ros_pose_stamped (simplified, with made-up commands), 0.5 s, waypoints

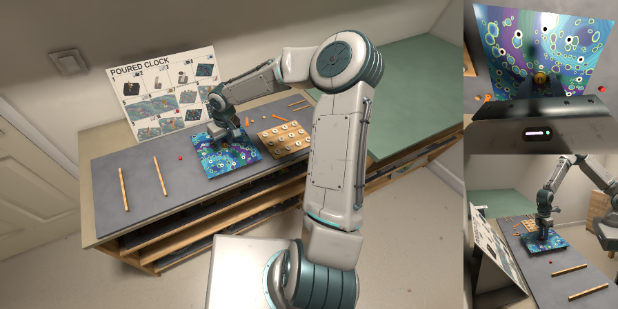R 513 221 63, 0 0 -100, -62 78 0, 36. Base. Camera -3 156 696, 59 4 -80, 7 -100 0
pose: {position: {x: 0.5128, y: 0.2211, z: 0.0633}, orientation: {x: -0.330, y: 0.944, z: 0.000, w: 0.000}}
gripper: {position: 0.0361}
base: {forward: 0.0000, left: 0.0000, turn_left: 0.000}

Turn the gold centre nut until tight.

pose: {position: {x: 0.5129, y: 0.2204, z: 0.0632}, orientation: {x: -0.293, y: 0.956, z: 0.000, w: 0.000}}
gripper: {position: 0.0121}
